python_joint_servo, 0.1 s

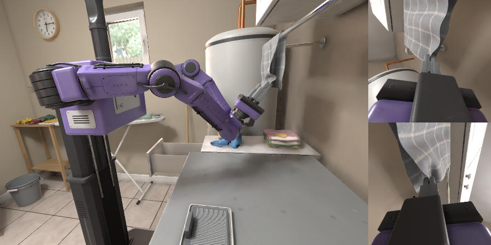R joints 97 -19 24 55 -137 -129 105, 668 27 1182, 61 -2 79, -79 2 61, 2. L joints 105 8 16 75 -143 -142 132, 680 210 1164, 62 -1 79, 79 -1 -62, 2. Torso joints 805. Base. Camera 508 -629 1222, -22 94 -25, 98 21 -6
right.servo_j([1.698, -0.337, 0.418, 0.951, -2.391, -2.256, 1.825])
right.gripper.move(0.002)
left.servo_j([1.824, 0.146, 0.273, 1.317, -2.488, -2.471, 2.302])
left.gripper.move(0.002)
torso.move(0.805)
base.move(0.000, 0.000, 0.000)

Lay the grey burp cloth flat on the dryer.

right.servo_j([1.717, -0.325, 0.438, 0.995, -2.380, -2.291, 1.836])
right.gripper.move(0.000)
left.servo_j([1.843, 0.153, 0.276, 1.342, -2.487, -2.479, 2.302])
left.gripper.move(0.000)
